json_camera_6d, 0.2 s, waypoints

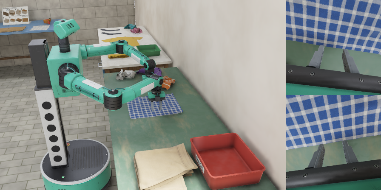R 92 93 1853, 3 90 44, 99 -10 13, 43. L 54 -38 2107, 2 89 45, -99 9 -13, 44. Base. Camera 968, -3 -89 -45
{"right": {"position": [0.092, 0.093, 1.853], "rotation": [-0.164, -0.430, 0.888, 0.986, -0.100, 0.134], "gripper": 0.043}, "left": {"position": [0.054, -0.038, 2.107], "rotation": [0.158, 0.442, -0.883, -0.987, 0.092, -0.130], "gripper": 0.044}, "base": [0.000, 0.000, 0.000]}

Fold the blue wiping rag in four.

{"right": {"position": [0.094, 0.103, 1.859], "rotation": [-0.163, -0.431, 0.888, 0.986, -0.101, 0.132], "gripper": 0.043}, "left": {"position": [0.055, -0.025, 2.112], "rotation": [0.158, 0.443, -0.883, -0.987, 0.092, -0.130], "gripper": 0.044}, "base": [0.000, 0.000, 0.000]}
